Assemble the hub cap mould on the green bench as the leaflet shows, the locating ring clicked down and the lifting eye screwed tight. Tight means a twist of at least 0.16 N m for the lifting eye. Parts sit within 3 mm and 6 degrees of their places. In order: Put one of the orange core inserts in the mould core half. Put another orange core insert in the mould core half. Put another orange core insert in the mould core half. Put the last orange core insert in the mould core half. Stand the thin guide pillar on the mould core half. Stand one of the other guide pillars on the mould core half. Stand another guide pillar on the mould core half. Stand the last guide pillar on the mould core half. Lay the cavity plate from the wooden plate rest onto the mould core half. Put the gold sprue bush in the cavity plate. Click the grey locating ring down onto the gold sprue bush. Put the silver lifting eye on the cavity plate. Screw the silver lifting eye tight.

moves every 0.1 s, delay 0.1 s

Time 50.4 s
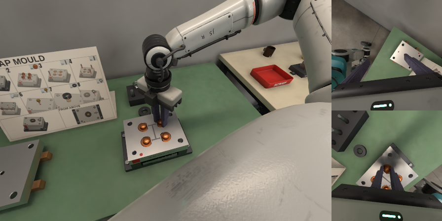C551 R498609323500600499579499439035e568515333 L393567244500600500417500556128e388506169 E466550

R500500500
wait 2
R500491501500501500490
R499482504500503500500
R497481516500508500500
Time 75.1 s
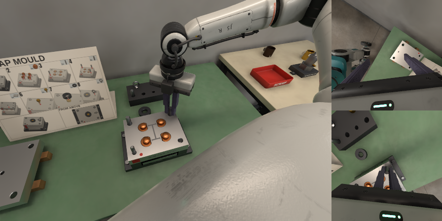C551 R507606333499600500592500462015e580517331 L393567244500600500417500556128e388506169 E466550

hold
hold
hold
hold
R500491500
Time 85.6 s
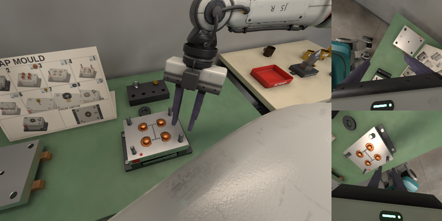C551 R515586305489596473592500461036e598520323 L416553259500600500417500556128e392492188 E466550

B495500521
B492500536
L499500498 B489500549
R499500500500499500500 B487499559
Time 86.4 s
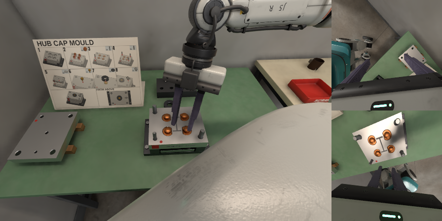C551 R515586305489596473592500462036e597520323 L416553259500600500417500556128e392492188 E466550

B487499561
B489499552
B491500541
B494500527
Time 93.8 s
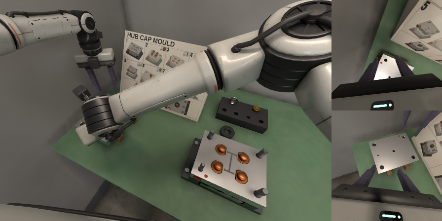C551 R453610316468585541579500562081e544523292 L438610367501600493599500515062e413529302 E507550

R499522498e501524503 L499523502
R500521499e500523502 L500521500
R499518501e500519501 L501517498
R498513502e500515501 L500513497
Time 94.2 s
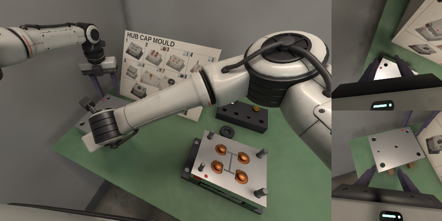C551 R452620315467585541578500562081e543531293 L438620368501600493599500515062e415534303 E507550

R497507504e500514500 L500508494
R496502507e500510500 L501503493
R498500509501500500500 L502500494499500500500
R501499512502501500500 L503501492497500500500
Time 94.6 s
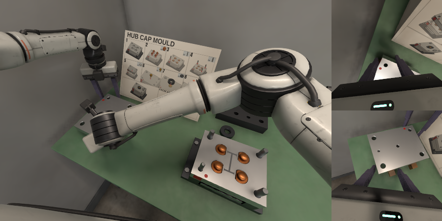C551 R451622316467585540578500563082e543537293 L438622366501600494599500515063e413534302 E507550

R502498517504502500500 L505502488495501499500
R502497524505503500500 L507503484493502498500e504501502
R503496530506503500496 L508505480491503498500e505502502
R503495533508504500495 L508505476490503499500e504502502
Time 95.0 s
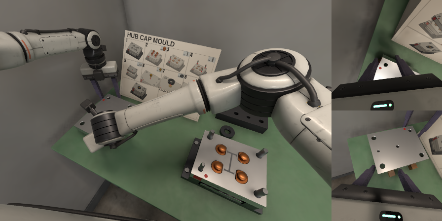C551 R451623316467585540577500563086e543538292 L438623366501600493599500515065e413535302 E507550

R504495534 L508506475
L508506475490503498507
hold
hold
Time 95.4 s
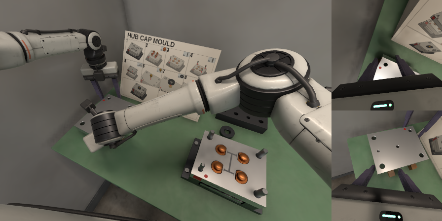C551 R451623317467585540577500563087e543537292 L439623366501600494599500515066e413534302 E507550

hold
R504495534508505501504
hold
R504495534508505501490
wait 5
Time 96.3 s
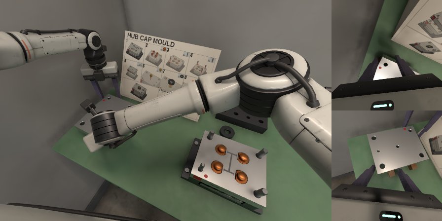C551 R451623317467586540578500563087e543537292 L439623366501600494599500515066e413534302 E507550

R503492534509504502500 L508503476
R502488535509504502505 L508499477
R502481535509504502500 L509492477
R502473534 L509483476
R503466531 L510476474
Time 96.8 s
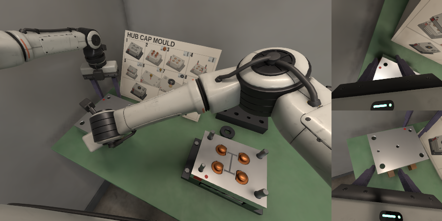C551 R451621316468586540578500563086e543536292 L439621366501600494599500515066e413533301 E507550

R506463529509503504490 L511474474489502498500
R514461527509501504492 L516472472490499498500
R523460524508498504500 L522470468490496498500e499484498
R530462520508495504500 L529471463490494498500e499483497
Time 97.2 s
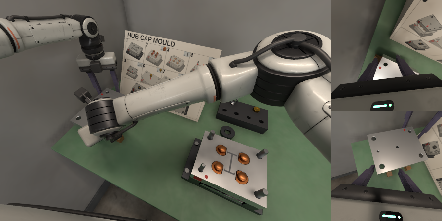C551 R454611316467585540576499565089e548530293 L441611364501600493599500517067e411528300 E507550

R534464518508493504500 L535474460490494497500e499485497
R535466516508492504500 L538477458489493496500e501487498
R535467515508492505500 L538477457489493495500
R535470514508491505500 L541479456490493495500
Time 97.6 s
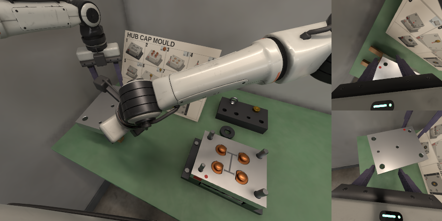C551 R469600312461585534566500575088e568521293 L449601358502600494595500532067e409520298 E507550

R534472514508491505500e552488485 L542481456491493495500
R533476513508489505500e551490481 L542484456491492495500
R533478514508487506500e552496477 L542486455491490494500
R533480513507486506500 L543488454491489493500
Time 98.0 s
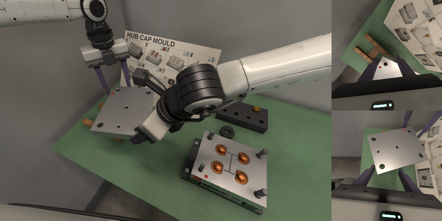C551 R488594307455585526551500586088e591515287 L460595349503600495587500550068e408515297 E507550

R533482511507486506500 L545489453491489493500
R531485510507486507500 L547491454492489493500
R530487510507486507500 L548492454493489492500e506492500
R529488509507486507500 L549492455494488491500e507489499
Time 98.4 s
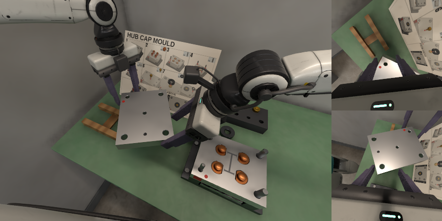C551 R508593304449585514527501596088e613518274 L471593337504600495572500570068e409512296 E507550

R527489508506486507500 L549490456495488491500e510491501
R526490506505487506500 L551490457495488491500
R525491504504487506500 L552490458496488490500
R523491502503486506500 L553490459497488490500
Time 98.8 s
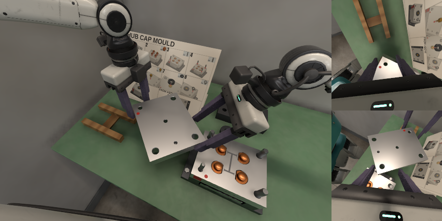C551 R528592302447585501502500600088e626525261 L483593324506600497551500586068e413506296 E507550

R522491500503486506500 L554489461497488490500e520489502
R520492498502486507500 L556489462497488489500e523487501
R519492496501485507500 L557489463498487489500
R517492495501485507500 L558488465499487489500
